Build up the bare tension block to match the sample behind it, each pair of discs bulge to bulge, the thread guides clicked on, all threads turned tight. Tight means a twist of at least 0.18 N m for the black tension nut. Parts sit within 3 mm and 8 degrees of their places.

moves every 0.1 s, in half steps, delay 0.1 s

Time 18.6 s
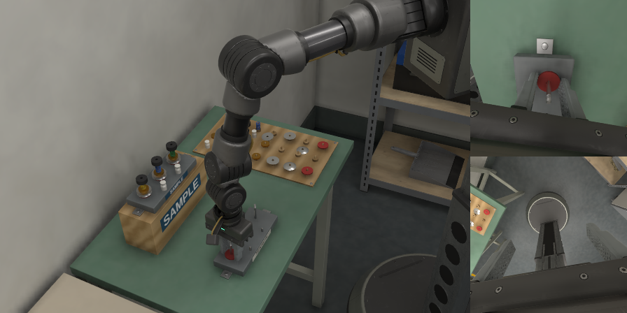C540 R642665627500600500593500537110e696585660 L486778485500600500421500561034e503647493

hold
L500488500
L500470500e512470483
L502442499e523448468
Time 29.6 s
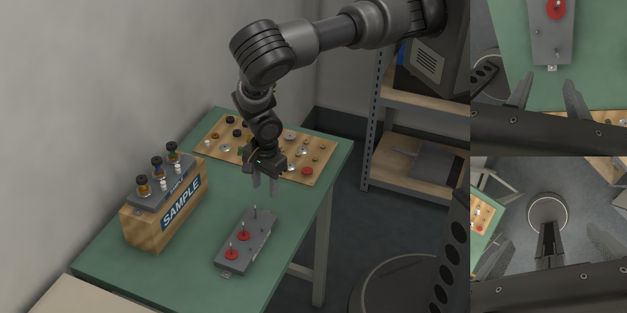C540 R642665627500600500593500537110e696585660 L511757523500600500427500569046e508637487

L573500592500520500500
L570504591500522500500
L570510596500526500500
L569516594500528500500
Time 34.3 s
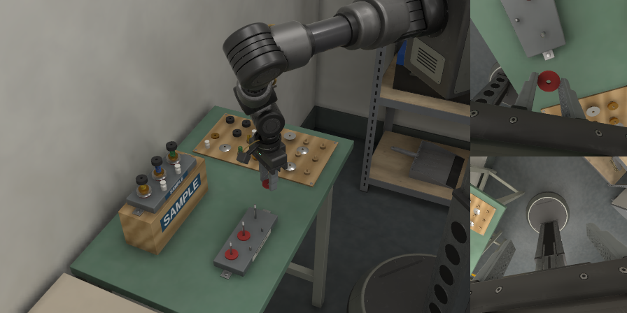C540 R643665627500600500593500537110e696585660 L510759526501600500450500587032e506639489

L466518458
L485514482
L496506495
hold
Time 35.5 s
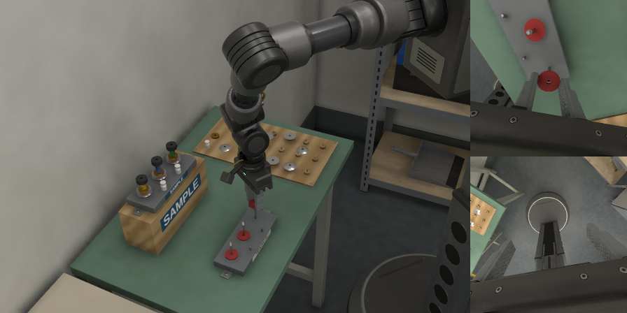C540 R642665627500600500593500537110e696585660 L502765516502600497450503587032e505639490

L502544499
L500554500
L501548502
L500534500
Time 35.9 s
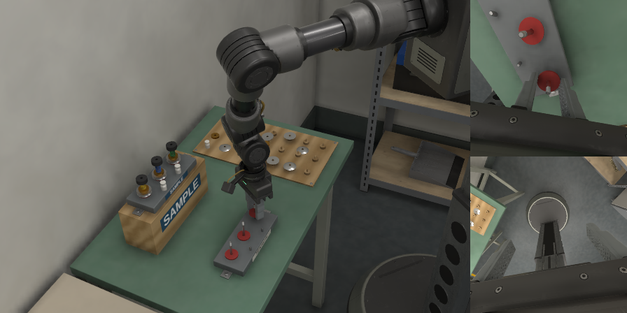C540 R643665627500600500593500537110e696585660 L502774516502600497450503587032e502645496

hold
L502504499
hold
hold
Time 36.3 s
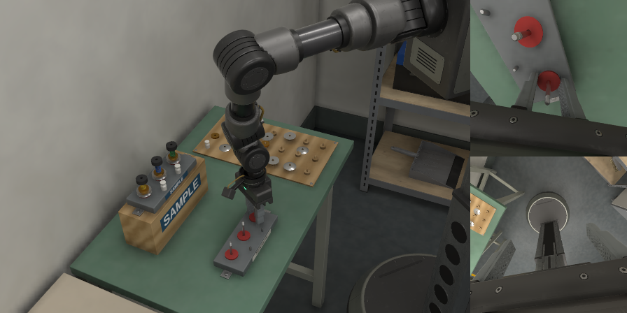C540 R642665627500600500593500537110e696585660 L502777516502600497450503587032e500648499

hold
L500500500500500500510
L500498500500500500509
L500498500
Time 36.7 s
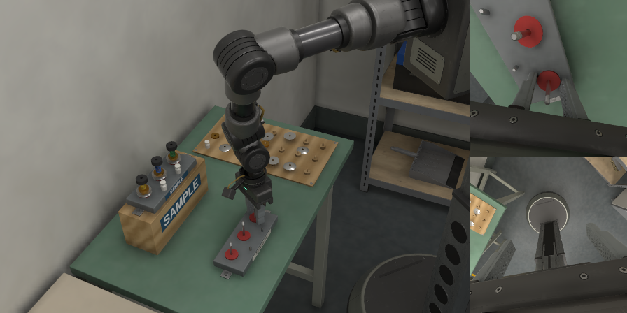C540 R642665627500600500593500537110e696585660 L503777516502600497450504587042e500648499

hold
L501490502
L500470500
L501440502
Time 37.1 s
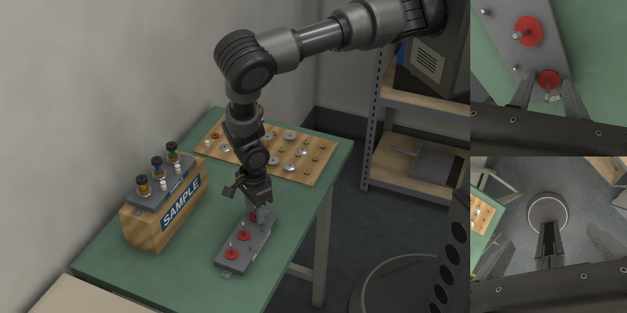C540 R642665627500600500593500537110e696585660 L502776516502600497450503587041e500647498

L502408504
L516408526
L535436563500504500500
R501500502 L550470596502506499509
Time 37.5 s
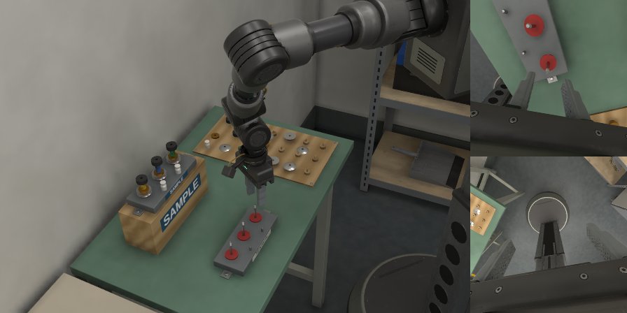C540 R643665627500600500593500537110e696585660 L504760519501600497450503587041e506638489

L554488609502506499500
L555498611502506499500
L555500611501506502500
L556504609501508502500
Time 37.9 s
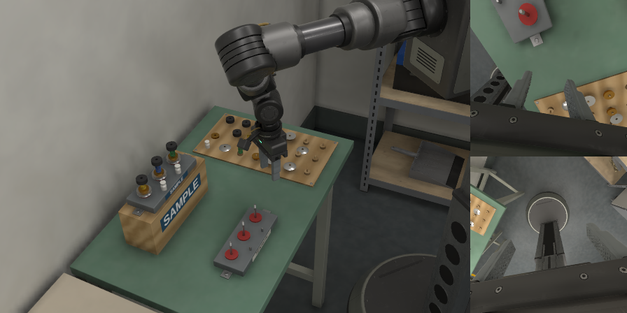C540 R642665627500600500593500537110e696585660 L515757541501600498454502589050e501643497

L557512606503510501500
L554528605503508501500
L548548597e478574622
L536558574500502500500e491564601
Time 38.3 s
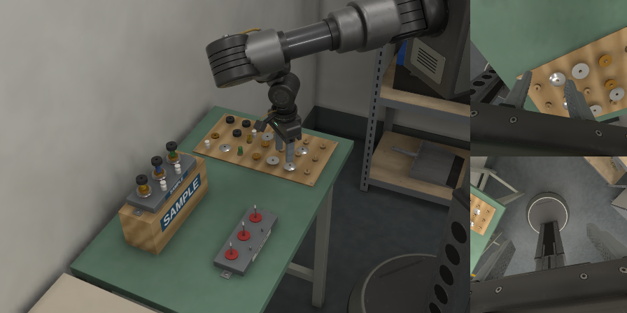C540 R643665627500600500593500537110e696585660 L525761562500600500459500591050e494658517

L522556543e499546566
L512542512
L503520501
hold
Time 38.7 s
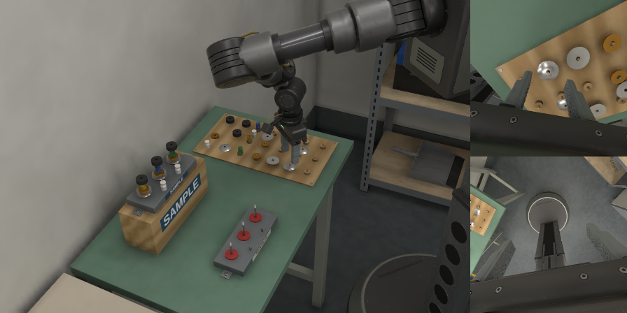C540 R642665627500600500593500537110e696585660 L529771570500600499460501592050e493668532

hold
L501500502
L501502502
L500512500
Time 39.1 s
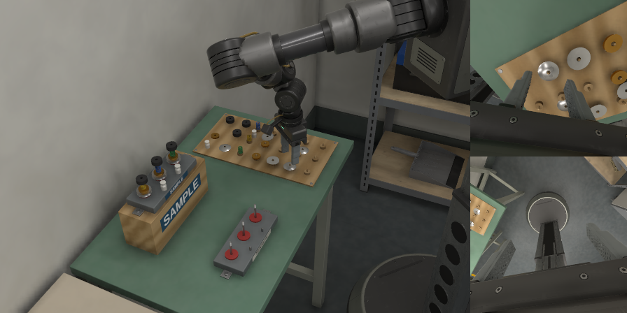C540 R643665627500600500593500537110e696585660 L529771570500600500460500592050e493668533

L498522496
L500534496
L501538497
L500532500
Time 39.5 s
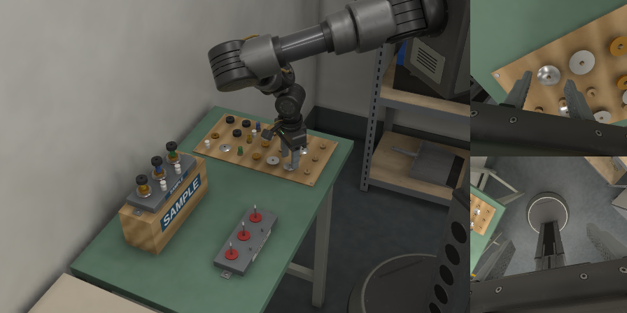C540 R643665627500600500593500537110e696585660 L529776570500600500460500592050e493670533

L498520501
R500500500 L501508502
hold
L502500499
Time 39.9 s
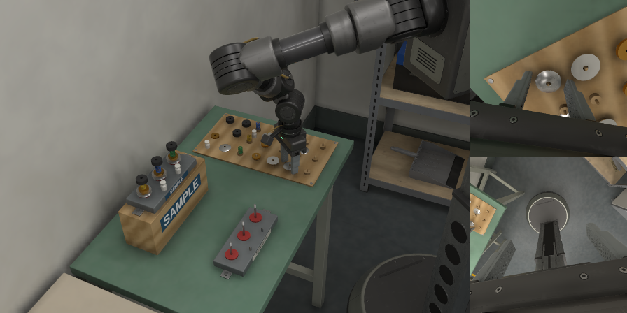C540 R642665627500600500593500537110e696585660 L529780570500600500460500592050e494673534

L500500500500500500482
hold
hold
hold
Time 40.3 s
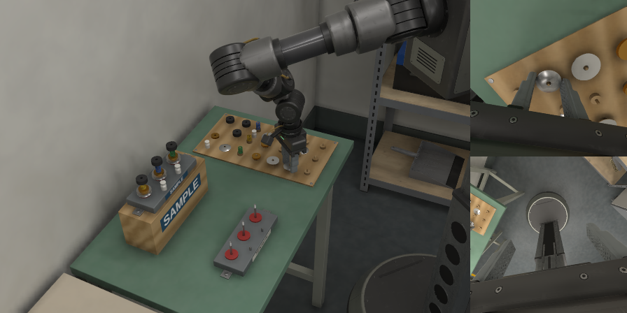C540 R642665627500600500593500537110e696585660 L529780570500600500460500592036e494673534

hold
hold
L500480500500500500495
L499458498
L497430493
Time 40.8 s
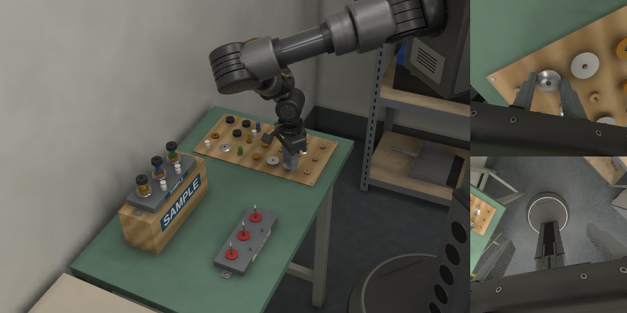C540 R642665627500600500593500537110e696585660 L529778570500600500460500592036e494672534

L492414482
L478418455
L463440429500498500500
L453464407
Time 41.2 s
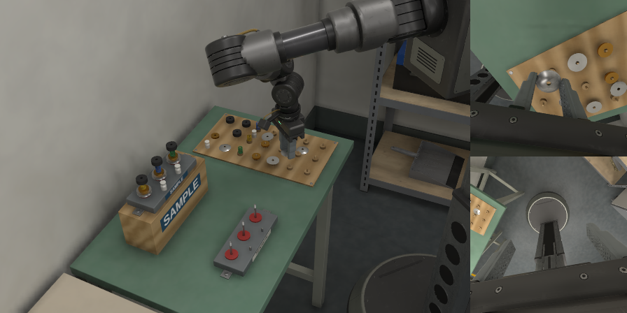C540 R642665627500600500593500537110e696585660 L527764566500600500460500592036e493663525

L450480400500496500500
L447490397
L448496400e537440411
L448498400500498500500
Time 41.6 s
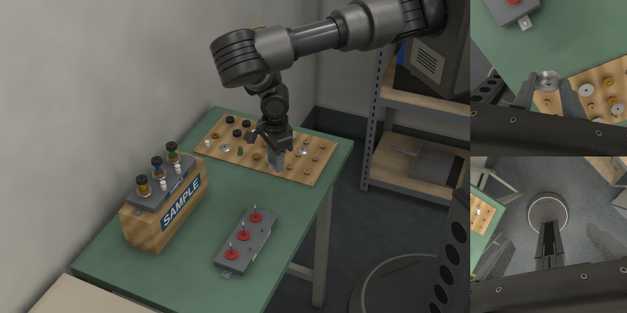C540 R642665627500600500593500537110e696585660 L516759544500600500458500591036e498648504

L447500399500496500500
L448500396
L448500396500498500500
L449500398500498500500
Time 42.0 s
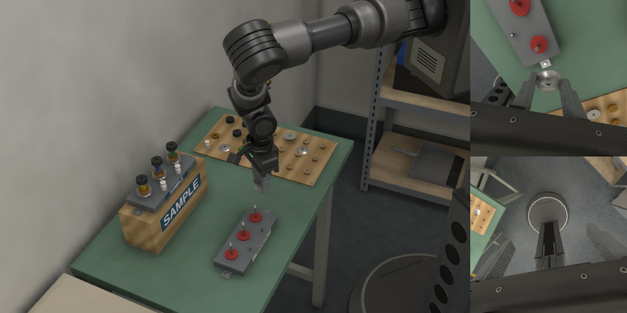C540 R642665627500600500593500537110e696585660 L506759524500600500456500590036e505638490

L447500397500496500500e531474462
L447500399501496502500
L448504400501496502500
L449510402
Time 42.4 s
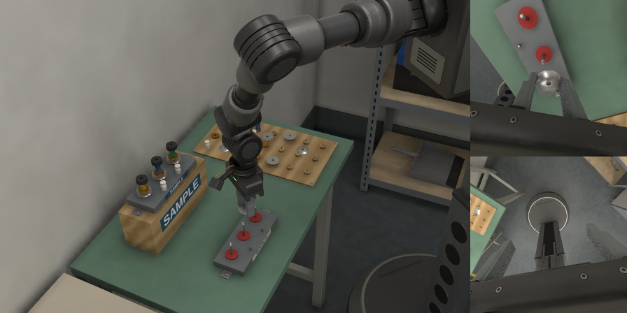C540 R642665627500600500593500537110e696585660 L495759503500600500454500589036e511632483

L452514410
L462520431
L477524453
L489516481
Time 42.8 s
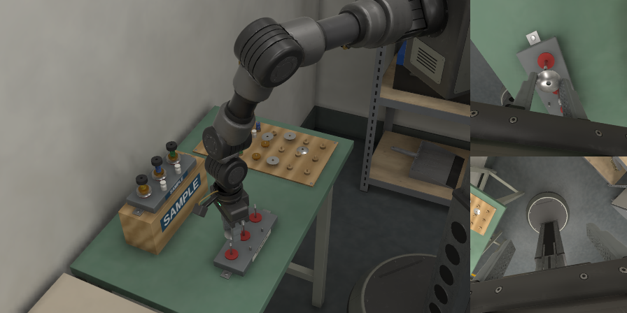C540 R642665627500600500593500537110e696585660 L487762487500600501454500589036e512633483

L498506495
R503500501
hold
hold
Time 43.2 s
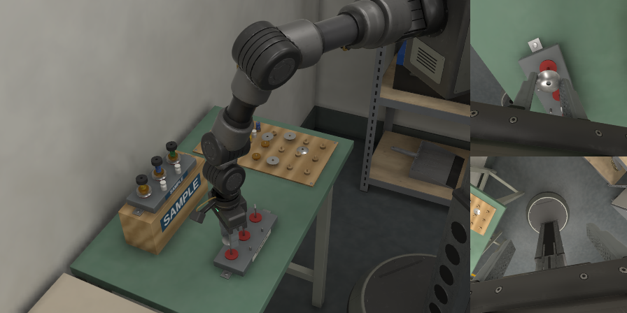C540 R642665627500600500593500537110e696585660 L486764485500600500454500589036e511636483

L502504499
L502510499
L502512499
L501512502
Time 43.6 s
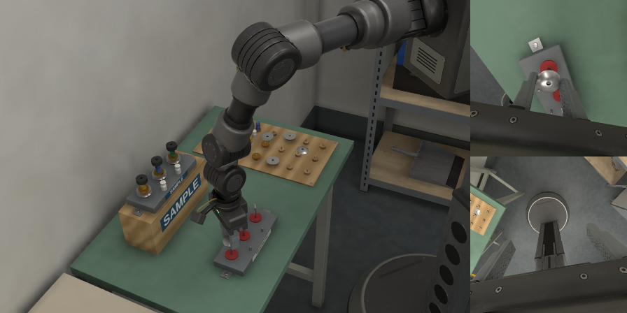C540 R642665627500600500593500537110e696585660 L486765485500600500454500589036e510636484

L501518502
L501526502
L500538500
L500548500
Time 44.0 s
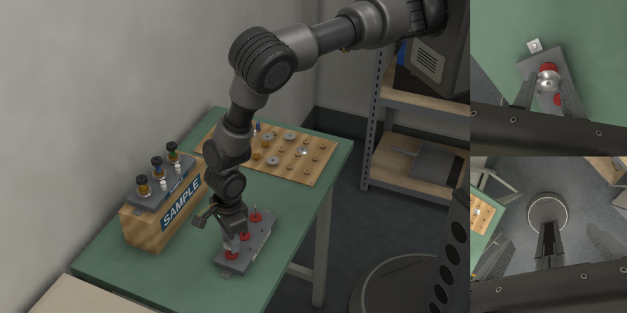C540 R643665627500600500593500537110e696585660 L487768485500600500454500589036e509639485

L500546500
L502530499e481524531
L501512497
L502502499
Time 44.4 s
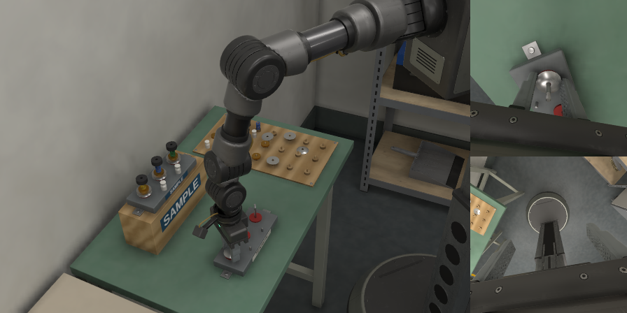C540 R642665627500600500593500537110e696585660 L486777485500600500454500589036e504646491

hold
hold
hold
L500500500500500500510
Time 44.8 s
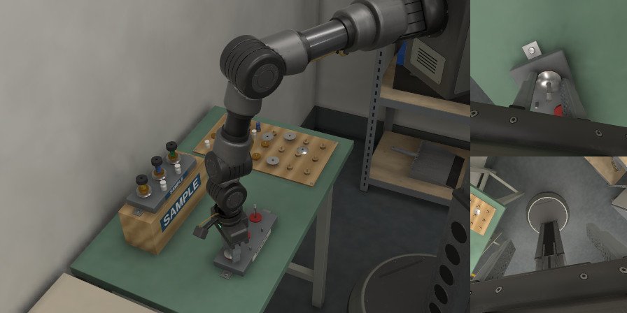C540 R643665627500600500593500537110e696585660 L486777485500600500454500589036e504646492

hold
hold
hold
hold
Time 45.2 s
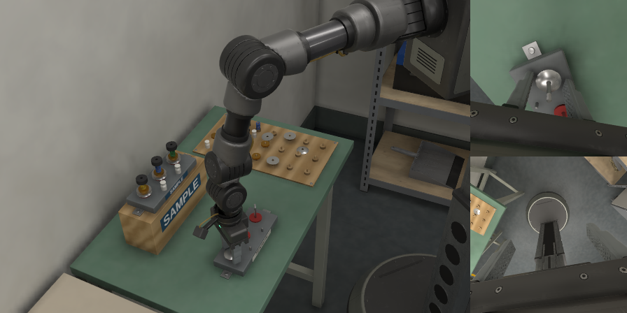C540 R643665627500600500593500537110e696585660 L486777485500600500454500589046e504646492

hold
L500490500
L500470500e509474487
L502442499e521446473
L505412502
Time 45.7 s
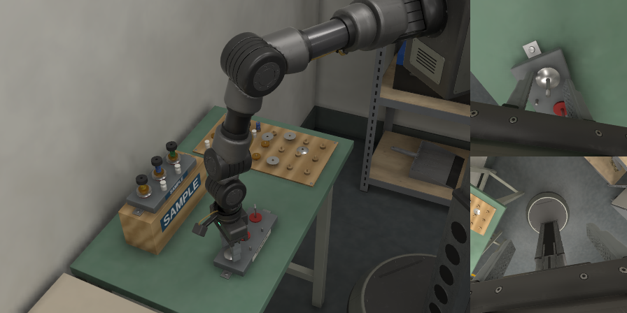C540 R642665627500600500593500537110e696585660 L486773485500600500454500589046e505644491

L514410527
L533436564
L549468594499500498504
L555488607
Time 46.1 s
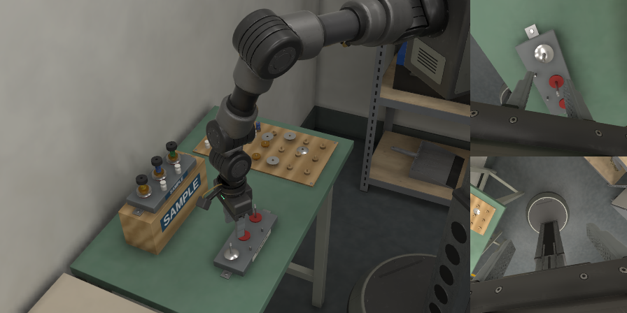C540 R643665627500600500593500537110e696585660 L491758493499600500454500589046e511630485

L555496607
L557498606
L556498604
L557500606e475538527
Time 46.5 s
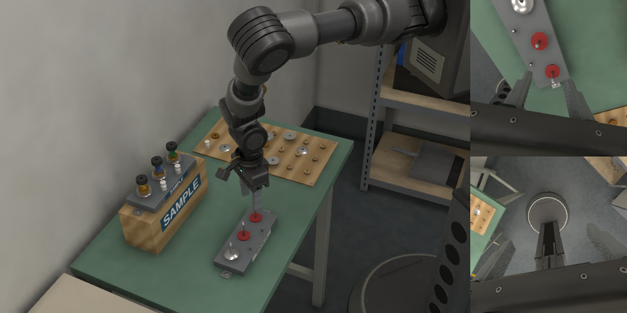C540 R642665627500600500593500537110e696585660 L501757514500600499454500589050e509630488

L558500608
L556500609502502499500
L555500607
L555502607
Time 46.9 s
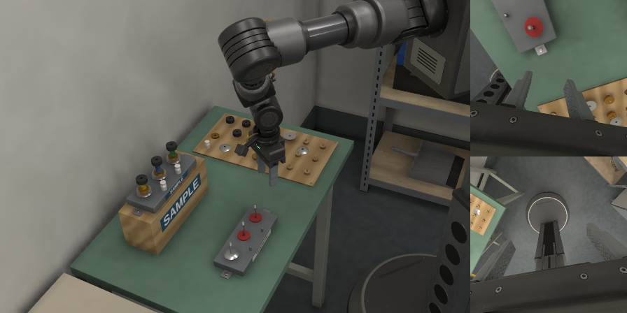C540 R643665627500600500593500537110e696585660 L513757535500600500454500589050e503639495

L558500608
L556500604
L554500605
L555502607
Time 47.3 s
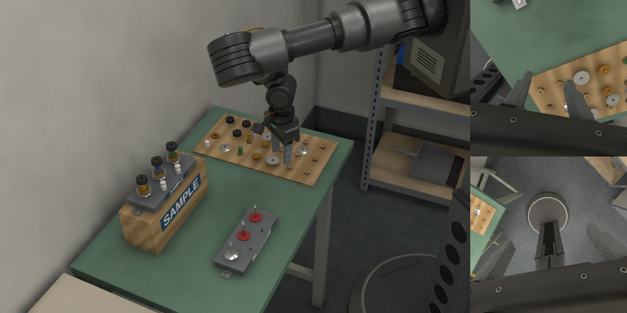C540 R642665627500600500593500537110e696585660 L523757557500600501454500589050e495653510

L555508607
L554516605498502501500e497570640
L553530599e507556642
L550546591e516546631
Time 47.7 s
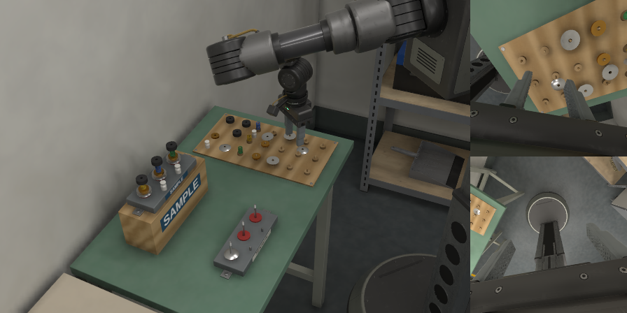C540 R642665627500600500593500537110e696585660 L534759578500600500455500589050e493668536

L538554569
L523554540
L508540514
hold
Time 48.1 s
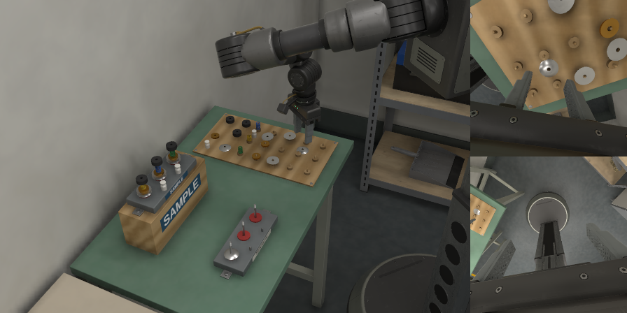C540 R643665628500600500593500537110e696585660 L541770590500600499455501589050e496677556

L499506498
L500500500
hold
hold
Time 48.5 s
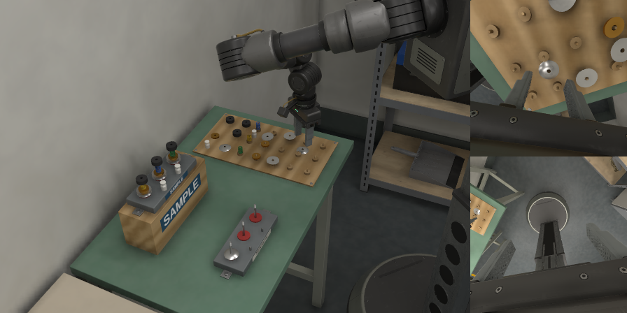C540 R642665627500600500593500537110e696585660 L541771590500600500455500589050e497679556

hold
L499512498
L499528498
L499542498
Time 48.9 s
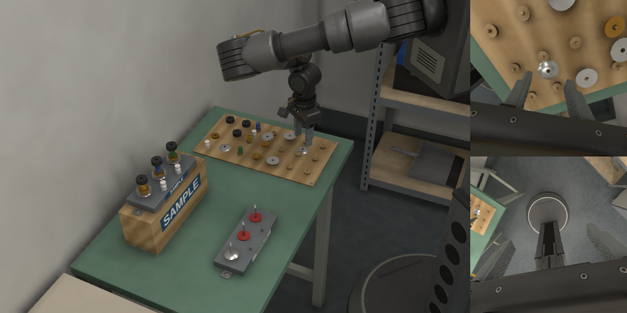C540 R643665627500600500593500537110e696585660 L541773590500600500455500589050e497679556

L500546500
L501540502
L500526500
L500510500
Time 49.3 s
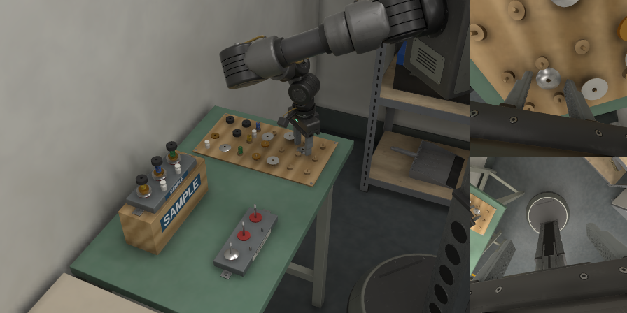C540 R642665627500600500593500537110e696585660 L541781591500600500455500589050e498684555

hold
hold
L500502500500500500483
hold
hold
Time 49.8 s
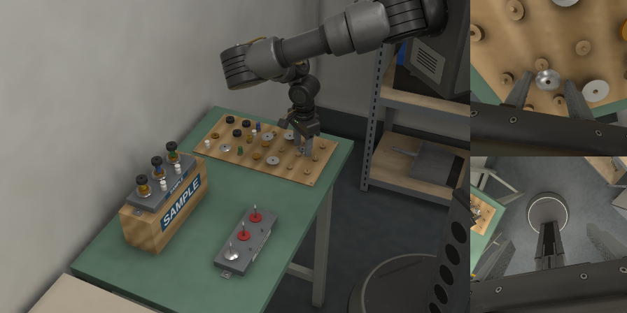C540 R643665627500600500593500537110e696585660 L541782591500600500455500589050e499684555

hold
hold
hold
L500480500500500500495
L500456500
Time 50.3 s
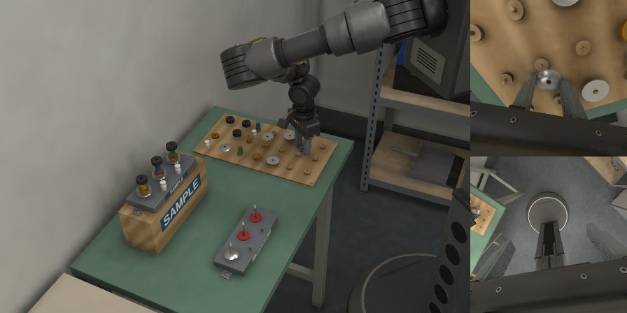C540 R643665627500600500593500537110e696585660 L541782591500600500455500589036e499684555

L498422496
L493402485
L478408455
L461430423
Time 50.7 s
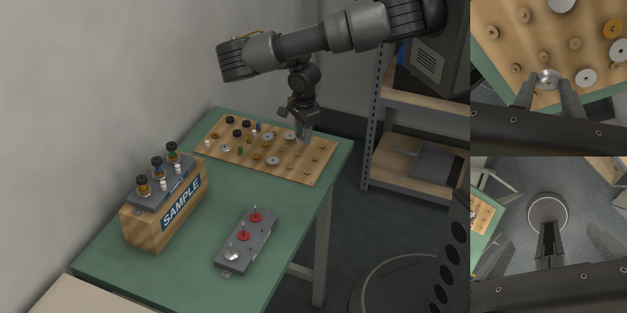C540 R642665627500600500593500537110e696585660 L540768590500600501455499589036e496677554

L449458402
L446476395499498498500
L444490391
L445496393
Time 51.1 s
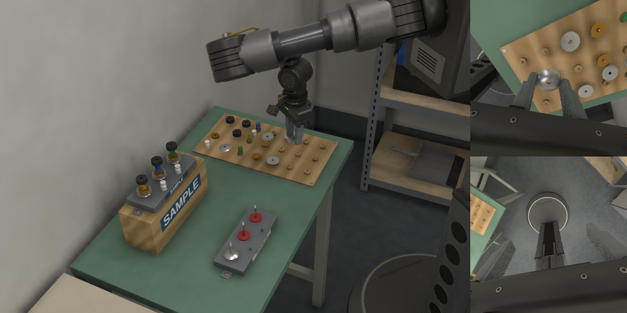C540 R643665627500600500593500537110e696585660 L532758575500600500455500589036e492665532

L444500391
L444500391
L443498394e535426398
L442498392
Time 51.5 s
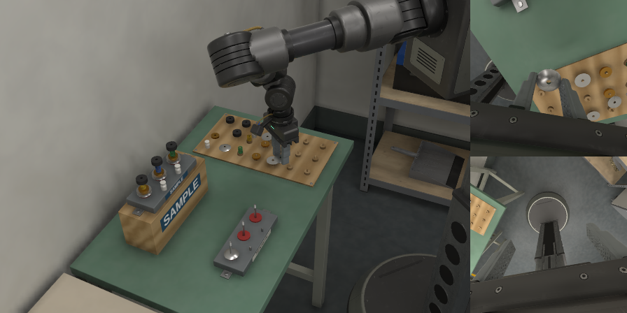C540 R643665627500600500593500537110e696585660 L522758553500600500455501589036e496651508

L444500391503498501500
L444500391
L444500391
L446502395
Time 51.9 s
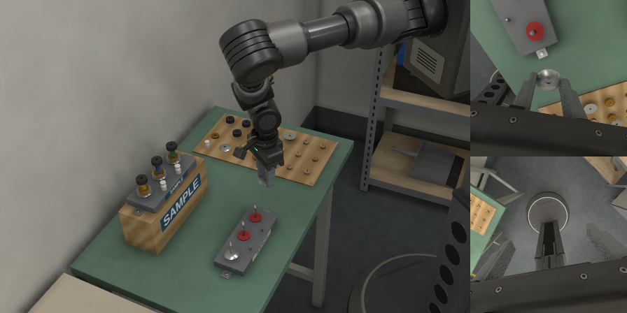C540 R642665627500600500593500537110e696585660 L509758528500600500454500589036e505637492

L445506393e524476471
L446512399e517488479
L457518420e507502490
L472520447e498510501
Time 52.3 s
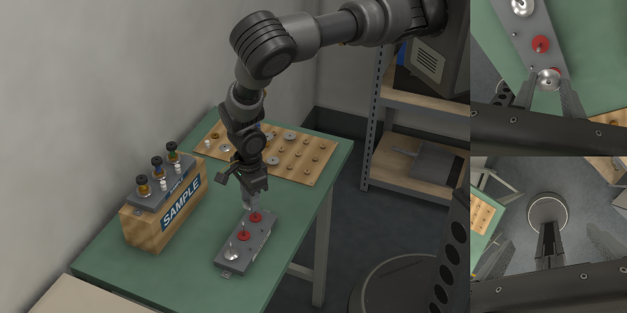C540 R643665627500600500593500537110e696585660 L498759508500600501454500589036e510632486

L487514475498500501500e499510498
Le501504497
hold
hold
